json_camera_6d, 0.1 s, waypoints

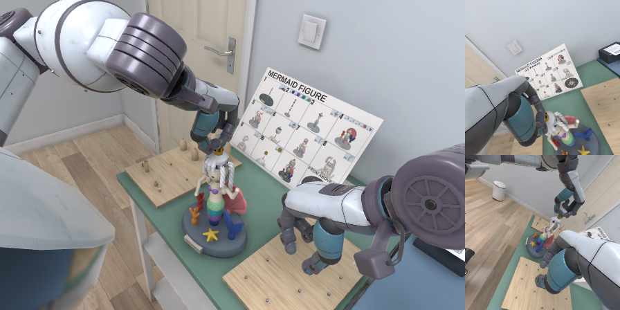R 107 155 452, -7 81 59, -52 -53 67, 7, tips 21 38 153, 23 78 155, 8 54 93. L -31 -18 590, -1 75 66, -56 55 -62, 0, tips 24 -50 132, 29 -63 134, 9 -55 80. Camera 609, 8 -79 -60
{"right": {"position": [0.107, 0.155, 0.452], "rotation": [-0.852, 0.260, -0.454, -0.519, -0.531, 0.669], "gripper": 0.007, "thumb": [0.021, 0.038, 0.153], "index": [0.023, 0.078, 0.155], "middle": [0.008, 0.054, 0.093]}, "left": {"position": [-0.031, -0.018, 0.590], "rotation": [0.828, 0.375, -0.416, -0.560, 0.548, -0.621], "gripper": 0.000, "thumb": [0.024, -0.050, 0.132], "index": [0.029, -0.063, 0.134], "middle": [0.009, -0.055, 0.080]}}

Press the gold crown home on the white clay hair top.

{"right": {"position": [0.107, 0.155, 0.452], "rotation": [-0.851, 0.261, -0.456, -0.521, -0.534, 0.666], "gripper": 0.008, "thumb": [0.022, 0.038, 0.153], "index": [0.023, 0.079, 0.155], "middle": [0.008, 0.054, 0.093]}, "left": {"position": [-0.031, -0.017, 0.590], "rotation": [0.827, 0.375, -0.420, -0.563, 0.542, -0.624], "gripper": 0.000, "thumb": [0.026, -0.059, 0.128], "index": [0.030, -0.055, 0.129], "middle": [0.009, -0.056, 0.078]}}
